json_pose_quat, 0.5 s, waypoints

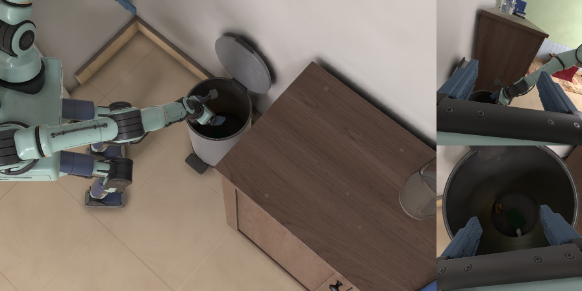R 455 101 379, 40 32 -86, 63 -78 0, 94. L 288 307 780, 67 -73 -7, -72 -68 14, 94. Camera 513 -704 2263, -2 34 -94, 100 -6 -4
{"right": {"position": [0.455, 0.101, 0.379], "rotation": [0.087, -0.909, -0.323, -0.250], "gripper": 0.094}, "left": {"position": [0.288, 0.307, 0.780], "rotation": [0.318, 0.689, -0.246, 0.603], "gripper": 0.094}}

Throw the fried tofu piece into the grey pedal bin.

{"right": {"position": [0.400, 0.050, 0.475], "rotation": [0.094, -0.891, -0.392, -0.211]}}
